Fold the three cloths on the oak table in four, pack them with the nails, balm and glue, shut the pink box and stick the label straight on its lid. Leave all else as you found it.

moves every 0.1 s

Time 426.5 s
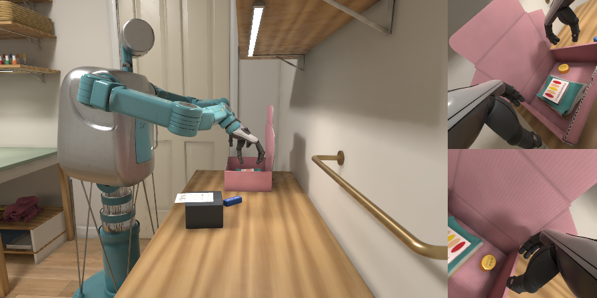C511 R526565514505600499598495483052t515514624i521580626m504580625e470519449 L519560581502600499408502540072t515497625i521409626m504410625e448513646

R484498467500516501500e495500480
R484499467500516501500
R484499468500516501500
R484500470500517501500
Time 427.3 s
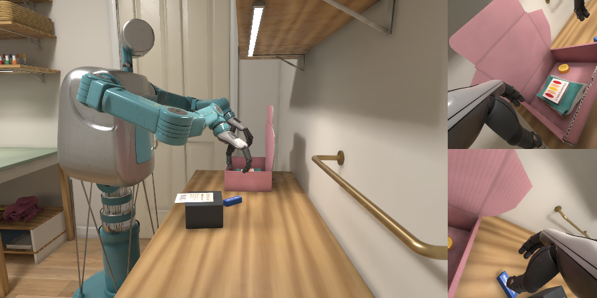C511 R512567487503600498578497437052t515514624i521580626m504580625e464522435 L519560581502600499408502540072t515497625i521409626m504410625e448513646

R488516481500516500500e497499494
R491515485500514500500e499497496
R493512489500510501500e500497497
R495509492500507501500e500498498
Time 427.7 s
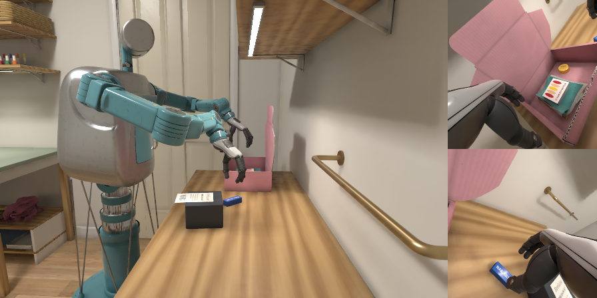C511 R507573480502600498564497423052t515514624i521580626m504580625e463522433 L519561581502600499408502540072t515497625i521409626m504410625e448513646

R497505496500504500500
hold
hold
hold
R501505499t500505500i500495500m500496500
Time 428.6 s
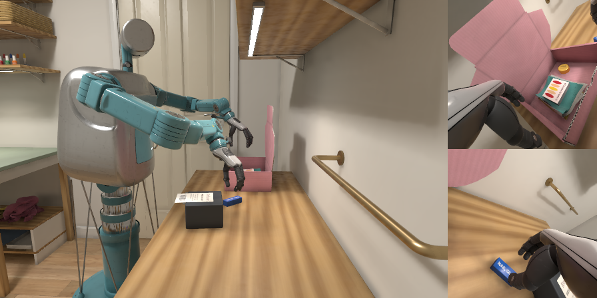C511 R507581478502600498561497421041t515520624i521576625m504577625e462525433 L519560581502600499408502540072t515497625i521409626m504410625e448513646

R500523499t500498500
R500521499i500501500
R500519500e499505503
R500515500
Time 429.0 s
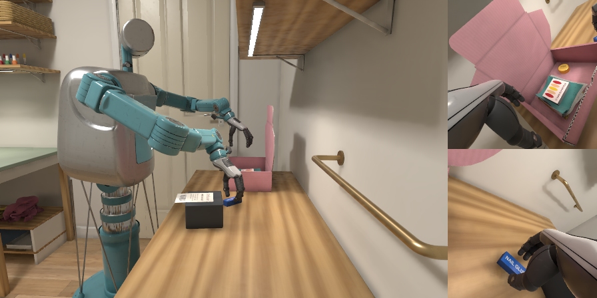C511 R507590478502600498561497421042t515519624i521575626m504575625e461529434 L519560581502600499408502540072t515497625i521409626m504410625e448513646

R500510500
hold
hold
hold
Rt500505500i500494500m500495500
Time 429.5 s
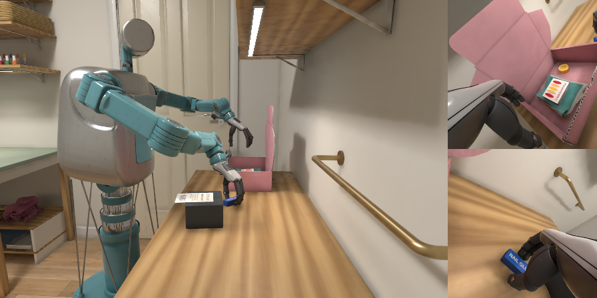C511 R507593478502600498561497421042t515518624i521575626m504575625e461530435 L519560581502600499408502540072t515497625i521409626m504410625e448513646

hold
Rt500505500i500494500m500495500
Rt500504500i500494500m500495500
Rt500504500i500494500m500495500
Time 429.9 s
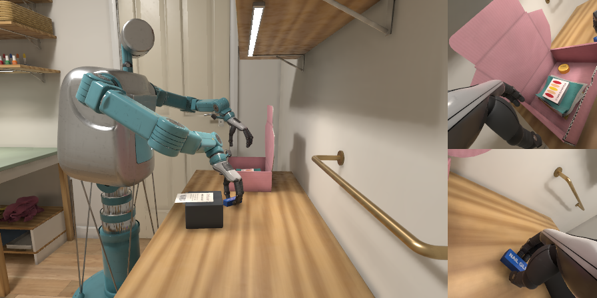C511 R507593478502600498561497421029t515524624i521568626m504569625e461529435 L519560581502600499408502540072t515497625i521409626m504410625e448513646

Rt500504500i500494500m500495500
Rt500504500i500494500m500495500
Rt500501500m500495500
Rt500499500i500499499m500495500
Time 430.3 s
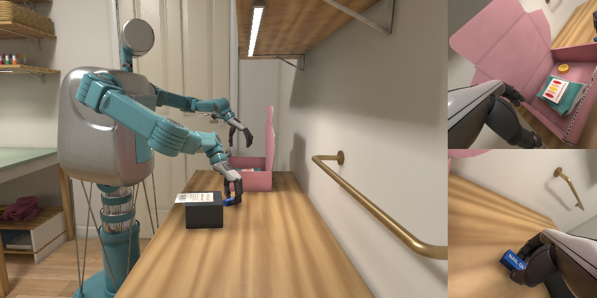C511 R507593478502600498561497421022t515526625i521562626m504563625e461529435 L519560581502600499408502540072t515497625i521409626m504410625e448513646

Rt500505499i500496499m500500499
Rt501512497i499493498m500500499
Rt501518495i499489496m500498498
Ri499488496m500495498
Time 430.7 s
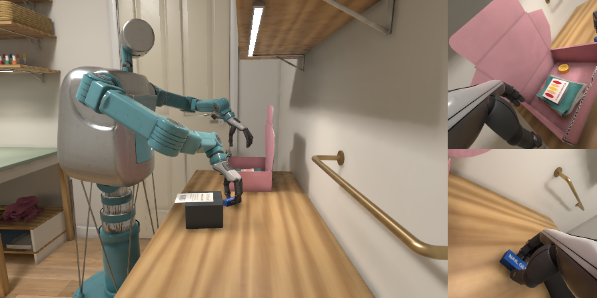C511 R507593478502600498561497421020t515527624i521561626m504563625e461529435 L519560581502600499408502540072t515497625i521409626m504410625e448513646

Rt502516496
hold
hold
hold
R500494500
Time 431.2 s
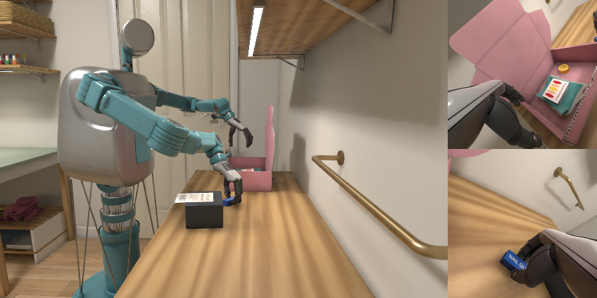C511 R507593478502600498561497421019t515528624i521561626m504562625e461529435 L519560581502600499408502540072t515497625i521409626m504410625e448513646

R501486501
R501476502
R501470504500499500500
R503468509500494500500
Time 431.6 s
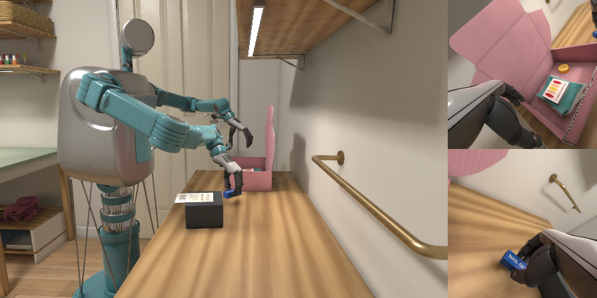C511 R507584479502600498561497421019t515528624i521561626m504562625e462526434 L519560581502600499408502540072t515497625i521409626m504410625e448513646

R504470513499488500500e508482501
R505473518500486500500e508483503
R506476522500486501500e508485507
R507479525500487501500e509487511
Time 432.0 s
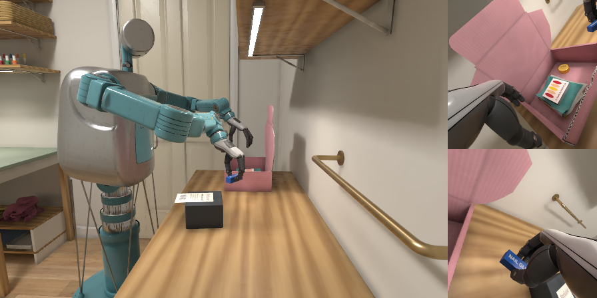C511 R509573485502600498573497432019t515528624i521561626m504562625e465519435 L519560581502600499408502540072t515497625i521409626m504410625e448513646

R507482527500487500500
R507486529500486500500
R507490531500485500500
R507495532500485500500 L500500500
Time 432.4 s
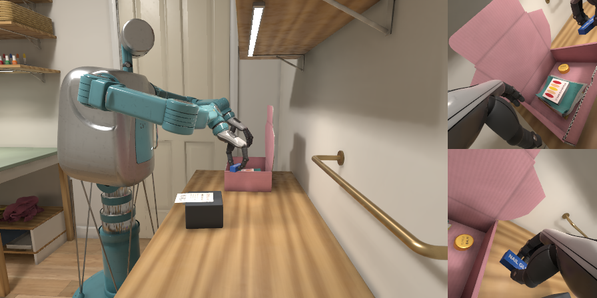C511 R512566498502600498587497450019t515528624i521561626m504562625e469516442 L519560581502600499408502540072t515497625i521409626m504410625e448513646

R507499533501485500500
R506501533501485500500e506496517
R506502532500486499500e505496518
R506502532500486499500e504498519
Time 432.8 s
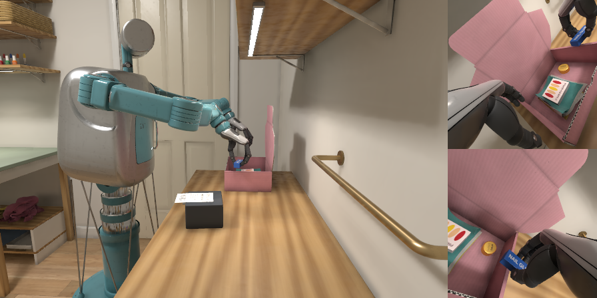C511 R515566511502600499595498468019t515528624i521561626m504562625e471515449 L519561581502600499408502540072t515497625i521409626m504410625e448513646

R506504532501485500500e503500517
R505509527501486500500
R504514520500488500500
R502523512500492500500
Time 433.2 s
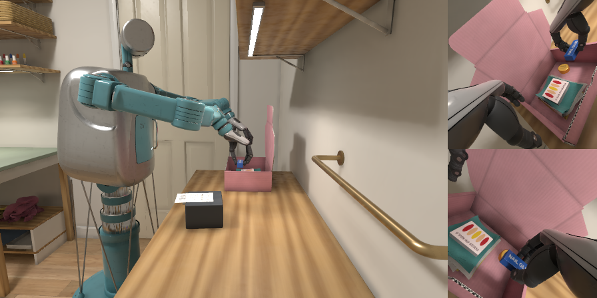C511 R517570524502600499599498489019t515528624i521561626m504562625e472516456 L519561581502600499408502540072t515497625i521409626m504410625e448513646

R501530507501496500500
R500533503501498500500
R500533501
R500530500e496512504
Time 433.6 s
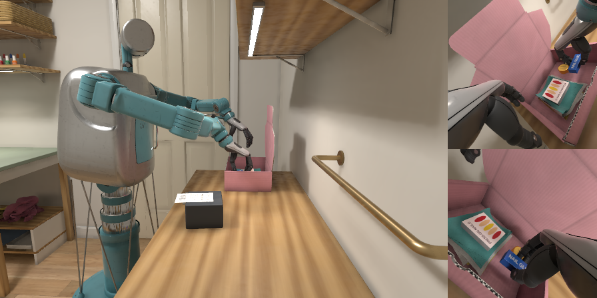C511 R518583526502600500600498494019t515528624i521561626m504562625e470523458 L519560581502600499408502540072t515497625i521409626m504410625e448513646

R500526500500500499500
R500519500
R499514500
R500507500
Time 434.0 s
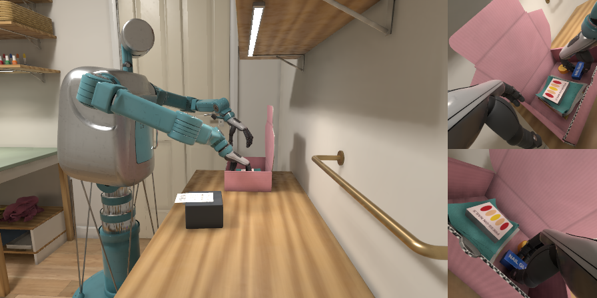C511 R518591526503600500600497494019t515528624i521561626m504562625e469527459 L519561581502600499408502540072t515497625i521409626m504410625e448513646

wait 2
Rt502512497i500491497m501497499
Rt501504499i500497499m500499500
Rt500499500i500501500m500501500
Rt500499500
Rt500498500i500502500m500502500
Rt500498500i500502500m500503500
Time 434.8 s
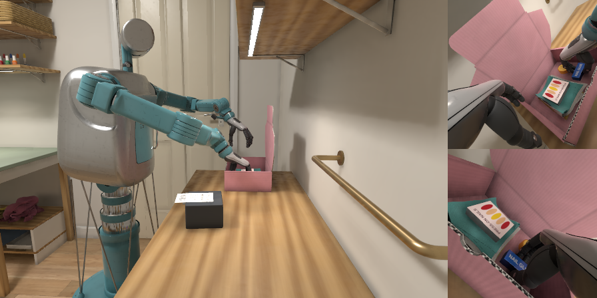C511 R518592526503600500600497494023t515526624i521563626m504564625e468527460 L519561581502600499408502540072t515497625i521409626m504410625e448513646

Rt500495500i500507500m500506500
Rt500496500i500507500
Rt500499500m500504500
hold
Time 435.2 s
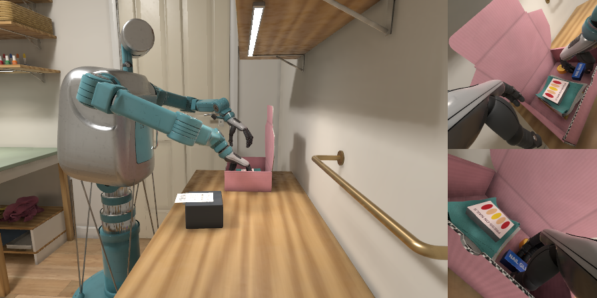C511 R517592526503600500600497494033t515522624i521570626m504570625e468527460 L519560581502600499408502540072t515497625i521409626m504410625e448513646

hold
hold
hold
R500493500
R500485500
